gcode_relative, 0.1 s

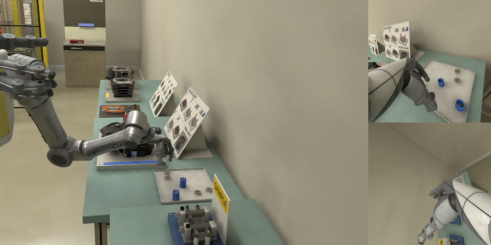R 529 -142 673, 67 74 -5, 66 -63 -40, 104, tips 9 -10 133, 25 112 135, 7 113 135, -11 113 131. L 440 571 132, 33 -4 -94, -7 -100 2, 19, tips 16 -26 122, 17 -76 124, 7 -47 80, -11 -43 71. Base. Camera 989 -608 790, -36 87 -35, 92 40 5

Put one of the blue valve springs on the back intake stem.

T2 G91 G1 X13.8 Y-11.8 Z-12.9 A0.5 B0.2 C-0.7 S19.5
